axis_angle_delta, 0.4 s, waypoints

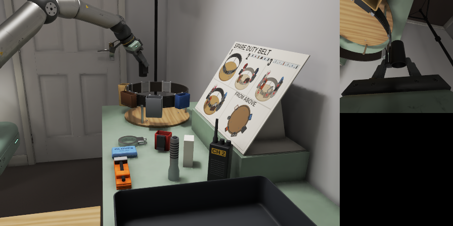R 642 487 224, 55 15 -82, -27 96 0, 52. Camera 448 -888 434, 22 92 -32, 97 -23 2

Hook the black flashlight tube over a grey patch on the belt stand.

position: 0.0 0.6 -3.5; rotation: 0.22 -0.19 0.96 0.9; gripper: 4.2
